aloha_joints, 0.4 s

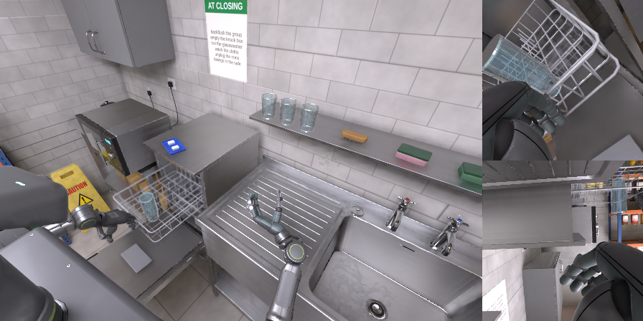R joints 21 -2 87 96 -53 141, 716 -24 250, 66 39 64, -11 90 -43, 89, tips 18 2 148, 25 109 149, 4 109 149, -15 109 144, -32 110 129. L joints -22 56 117 35 -56 10, 382 570 -6, -7 21 -97, -99 12 10, 86, tips 18 -3 148, 25 -107 149, 4 -107 149, -15 -108 145, -33 -110 128. Torso joints 871. Camera 95 -263 913, 70 40 -59, 49 -87 -1
[-0.380, 0.980, 2.046, 0.614, -0.980, 0.182, 0.75, 0.018, -0.003, 0.148, 0.025, -0.107, 0.149, 0.004, -0.107, 0.149, -0.015, -0.108, 0.145, -0.033, -0.110, 0.128, 0.361, -0.027, 1.527, 1.672, -0.924, 2.468, 0.78, 0.018, 0.002, 0.148, 0.025, 0.109, 0.149, 0.004, 0.109, 0.149, -0.015, 0.109, 0.144, -0.032, 0.110, 0.129, 0.871]

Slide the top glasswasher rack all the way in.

[-0.201, 0.872, 1.941, 0.618, -1.050, 0.084, 0.75, 0.018, -0.004, 0.148, 0.025, -0.108, 0.149, 0.005, -0.109, 0.149, -0.015, -0.108, 0.145, -0.033, -0.110, 0.128, 0.362, -0.026, 1.526, 1.673, -0.924, 2.467, 0.78, 0.018, 0.003, 0.148, 0.025, 0.109, 0.149, 0.004, 0.110, 0.149, -0.015, 0.109, 0.144, -0.032, 0.111, 0.129, 0.871]
